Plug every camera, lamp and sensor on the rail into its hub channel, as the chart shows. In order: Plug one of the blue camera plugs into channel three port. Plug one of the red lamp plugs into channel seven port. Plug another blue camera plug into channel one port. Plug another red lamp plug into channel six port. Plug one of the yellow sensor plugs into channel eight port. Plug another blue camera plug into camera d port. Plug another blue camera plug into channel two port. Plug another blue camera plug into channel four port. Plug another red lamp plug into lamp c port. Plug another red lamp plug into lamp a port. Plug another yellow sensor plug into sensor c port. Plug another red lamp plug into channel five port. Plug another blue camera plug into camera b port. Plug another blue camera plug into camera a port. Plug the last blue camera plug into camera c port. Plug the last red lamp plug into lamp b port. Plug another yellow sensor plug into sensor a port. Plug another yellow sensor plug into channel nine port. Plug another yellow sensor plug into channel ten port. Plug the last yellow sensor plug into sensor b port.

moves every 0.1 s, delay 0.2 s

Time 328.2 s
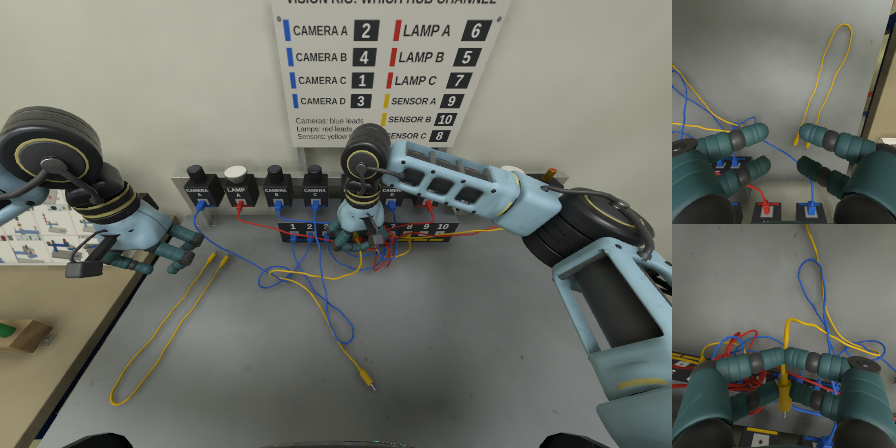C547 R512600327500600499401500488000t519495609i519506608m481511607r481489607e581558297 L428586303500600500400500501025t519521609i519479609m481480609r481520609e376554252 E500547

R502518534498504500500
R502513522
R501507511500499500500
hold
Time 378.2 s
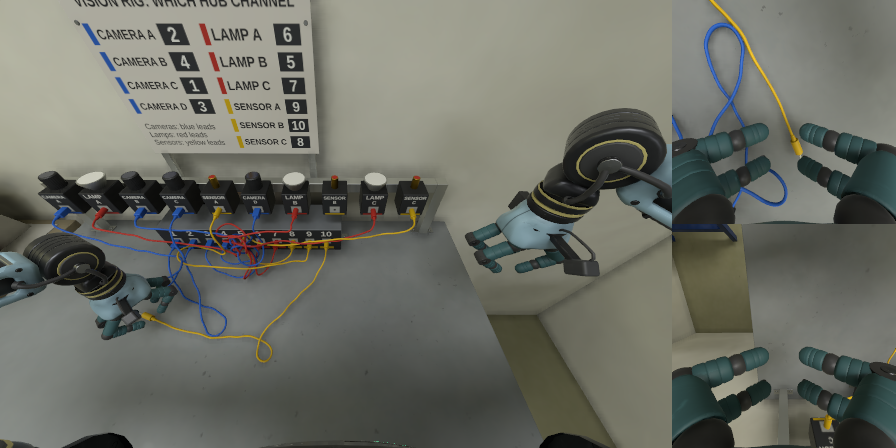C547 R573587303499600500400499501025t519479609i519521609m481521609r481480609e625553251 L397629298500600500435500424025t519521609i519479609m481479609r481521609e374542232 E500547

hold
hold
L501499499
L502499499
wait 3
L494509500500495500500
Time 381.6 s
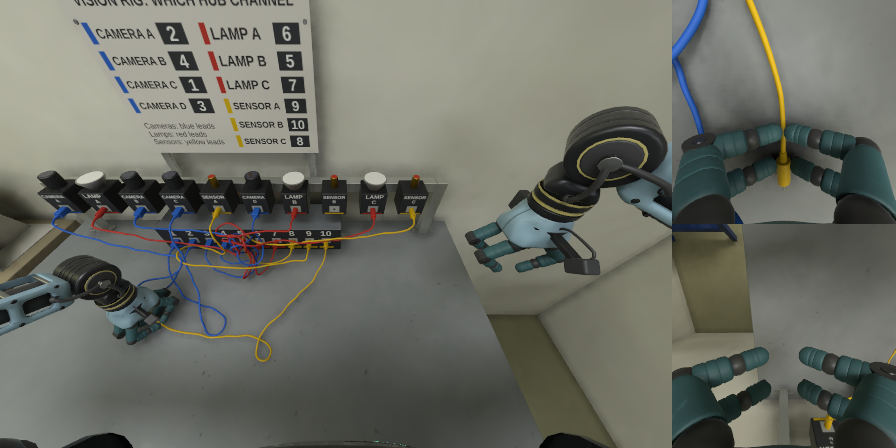C547 R572586303499600500400499501025t519479609i519521609m481521609r481480609e625553252 L389647300500600500453500412000t519507609i519491609m481485608r481514609e372554236 E500547

Lt500491492i500514488m500515489r500485489
Lt500488489i500518483m500519485r500481484
L500501499m500517486r500483485
L500497499i500516486
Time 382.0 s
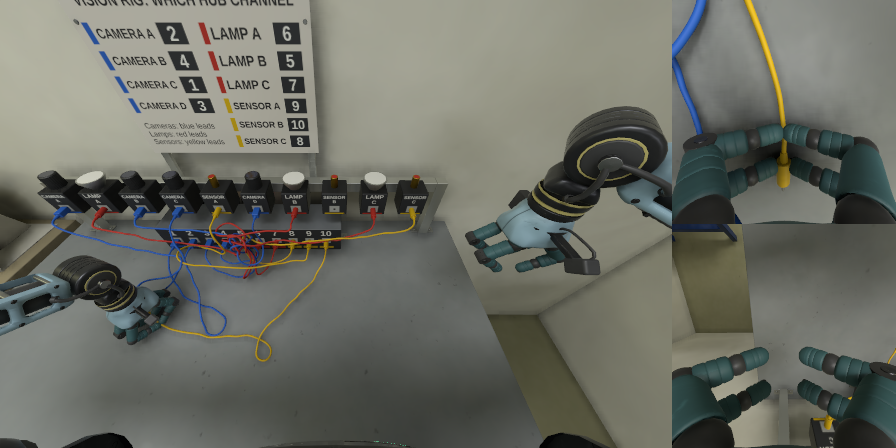C547 R573586303499600500400499501025t519479609i519521609m481521609r481480609e625553252 L389647300501600500453500412000t519505608i519493607m481488607r481511607e372554236 E500547

L500493499t500490491r500483486
L501486499
L501481499
L501480498e499496493
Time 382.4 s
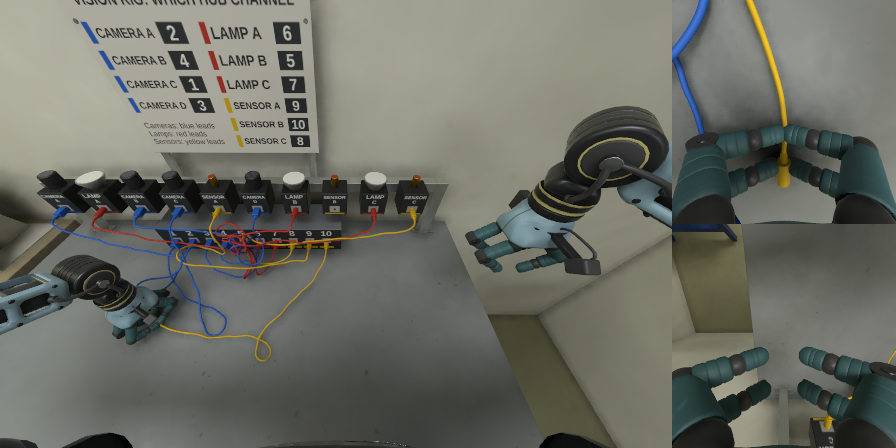C547 R573586303499600500400499501025t519479609i519521609m481521609r481480609e625553251 L389645300500600500453500412000t519505607i519494607m481488607r481511607e373552235 E500547

L500482499e500497493
L501489499
L500495499
hold
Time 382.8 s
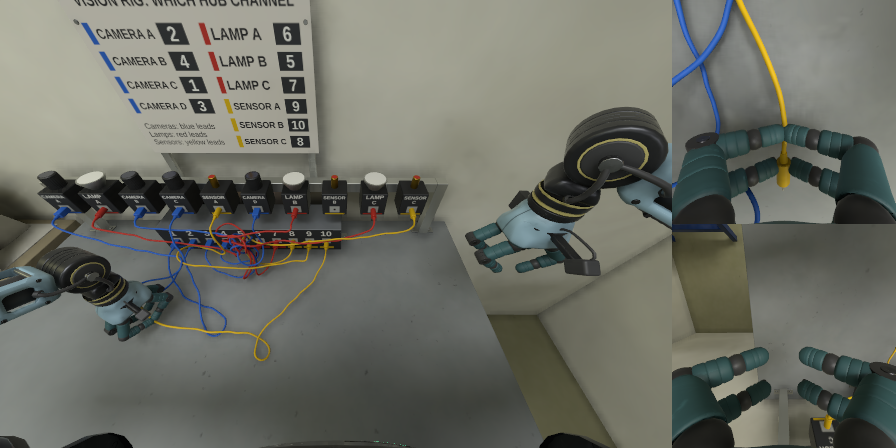C547 R573586303499600500400499501025t519479609i519521609m481521609r481480609e625553252 L389639300500600500453500412000t519505607i519494607m481488607r481511607e373551233 E500547

hold
hold
L510493498500508500500
L522486497500517500500
L538476496500529500500
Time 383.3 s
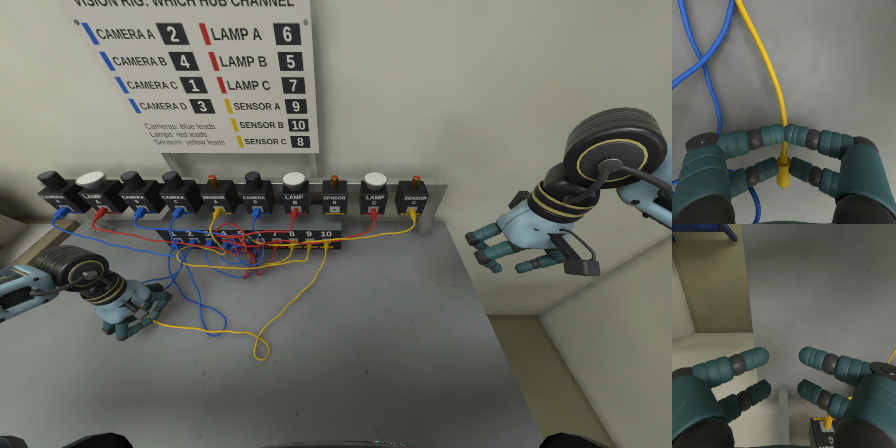C547 R573586303499600500400499501025t519479609i519521609m481521609r481480609e625553251 L389639300501600499453500412000t519505607i519494607m481488607r481511607e373551233 E500547

L549470494500537500500
L555465493500543500500
L558464493500544500500
L562466496500542499500
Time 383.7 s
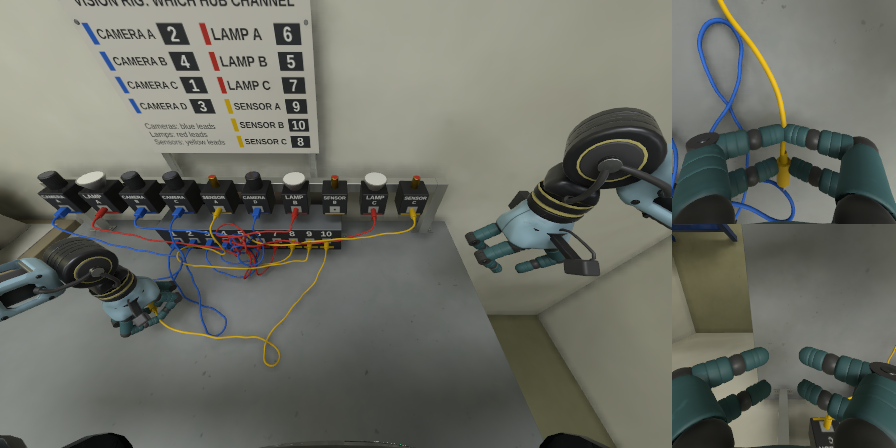C547 R573586303499600500400499501025t519479609i519521609m481521609r481480609e625553252 L403630298500600500424500434000t519505607i519494607m481488607r481511607e373550233 E500547

L565468500500538499500
L567471504500533499500
L568473507499529499500
L569475509499526499500e527539570
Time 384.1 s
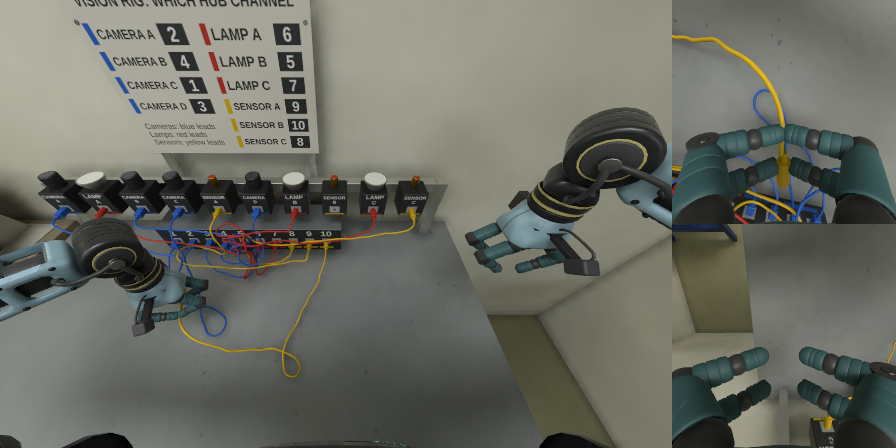C547 R573586303499600500400499501025t519479609i519521609m481521609r481480609e625553252 L425618298500600500402500479000t519505607i519494607m481488607r481511607e374559244 E500547

L570476509500525499500e536532572
L570477511500522500500e544517573
L570478514500518500500e548496570
L569482520e552481564
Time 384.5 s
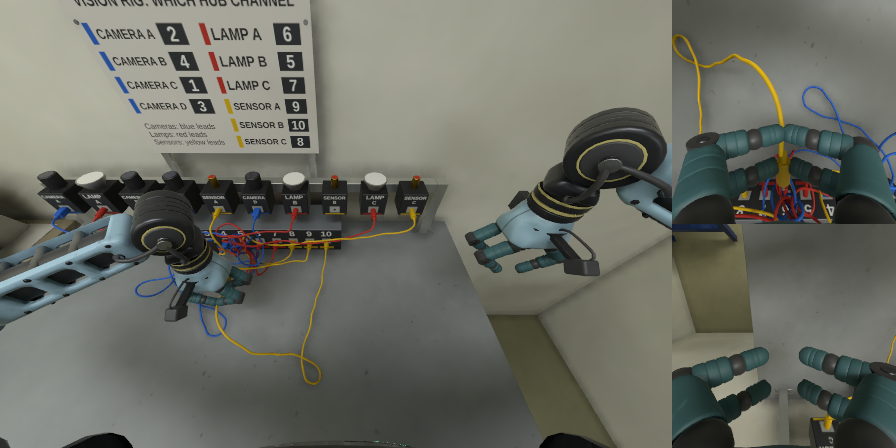C547 R573586303499600500400499501025t519479609i519521609m481521609r481480609e625553251 L449609301500600500401500511000t519505607i519494607m481488607r481511607e385570269 E500547

L567487525500503499500e553476554
L565491530501497499500e558477546
L564493533501494499500
L561495536501492499500
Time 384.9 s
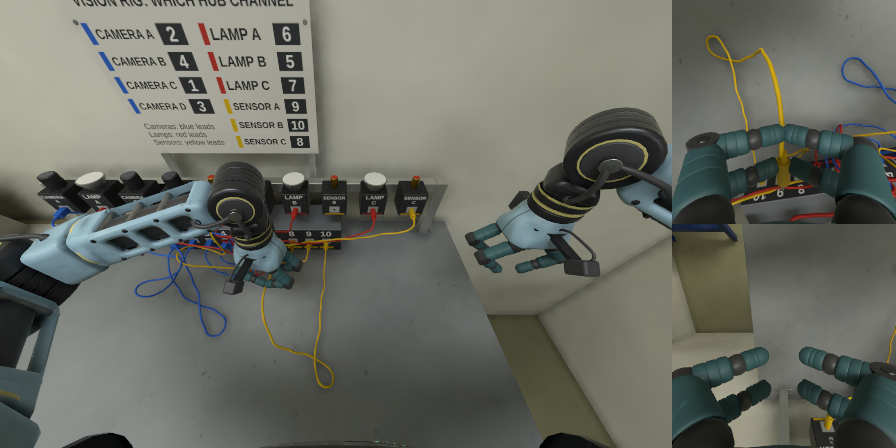C547 R572586303499600500400499501025t519479609i519521609m481521609r481480609e625553251 L473604308499600499403500523000t519505607i519494607m481488607r481511608e405563290 E500547

L556498538501491499500
L540505541502489499500
L523512541502488498500
L509513534502489498500
